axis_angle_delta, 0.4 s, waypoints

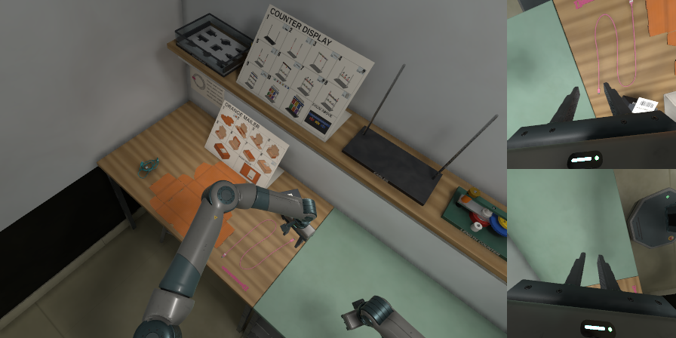R 558 -168 1090, 16 2 -99, -86 50 -13, 30. L 700 174 987, -1 0 -100, 17 99 -1, 60. Base. Camera 68 47 2308, 49 30 -82, 64 -76 11

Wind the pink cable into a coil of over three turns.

right position: 0.1 0.0 0.0; rotation: 0.00 1.00 -0.09 0.1
left position: 8.4 0.3 -10.5; rotation: 0.06 -0.07 -1.00 7.2
base: 0.0 0.0 0.0
